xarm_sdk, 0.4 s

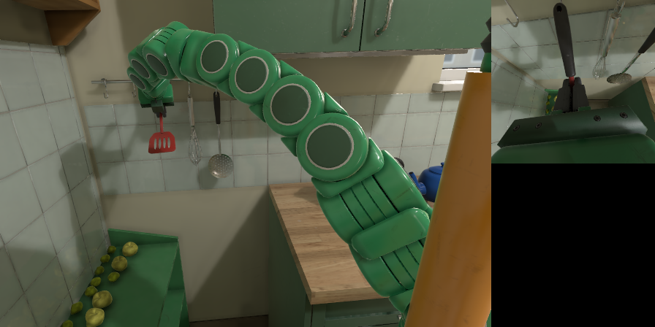R 699 542 374, 78 11 -62, 14 -99 1, 8. Camera -212 335 513, 94 -7 -35, -8 -100 -3
arm.set_servo_cartesian([698.7, 542.4, 373.5, 179.1, -51.5, 9.0])
arm.set_gripper_position(76)

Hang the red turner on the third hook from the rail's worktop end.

arm.set_servo_cartesian([699.7, 542.3, 363.0, 179.2, -51.1, 8.9])
arm.set_gripper_position(0)
